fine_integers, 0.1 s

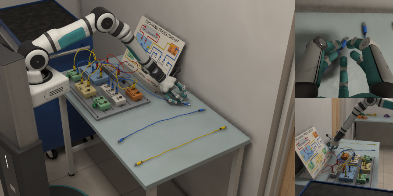R 743 -288 43, 41 -57 -71, -90 -38 -22, 29, tips 0 -22 147, 21 -7 147, 13 18 147, -14 18 147, -21 -7 147. Base. Camera -770 -1561 1346, 58 59 -55, 71 -70 0
74282,-28817,4334,21800,-15932,10598,2880,0,-2221,14653,2107,-683,14692,1336,1791,14688,-1377,1798,14706,-2122,-706,14680,0,0,0

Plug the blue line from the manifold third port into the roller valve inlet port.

74861,-29767,3054,22089,-15719,10823,2903,0,-2230,14675,2118,-681,14689,1299,1788,14704,-1327,1822,14723,-2201,-687,14680,12,-19,-3
